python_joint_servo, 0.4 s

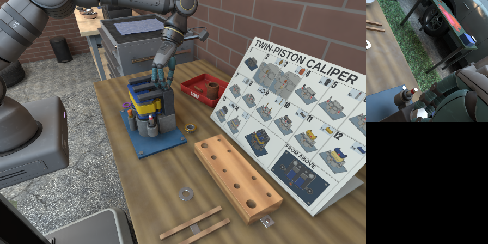R joints -21 50 -36 62 5 106 142, 486 -50 175, 0 -1 -100, -90 -43 0, 9, tips 13 27 104, 20 47 106, 4 51 106. Torso joints 592. Base. Camera 306 -563 457, 32 72 -62, 90 -43 -3
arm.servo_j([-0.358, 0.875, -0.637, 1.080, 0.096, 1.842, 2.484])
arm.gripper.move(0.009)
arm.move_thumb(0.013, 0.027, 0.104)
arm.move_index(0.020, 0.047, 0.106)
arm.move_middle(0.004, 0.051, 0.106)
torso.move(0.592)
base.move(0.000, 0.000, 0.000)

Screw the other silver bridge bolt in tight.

arm.servo_j([-0.361, 0.871, -0.634, 1.087, 0.099, 1.839, 2.480])
arm.gripper.move(0.012)
arm.move_thumb(0.013, 0.026, 0.104)
arm.move_index(0.020, 0.050, 0.106)
arm.move_middle(0.004, 0.053, 0.106)
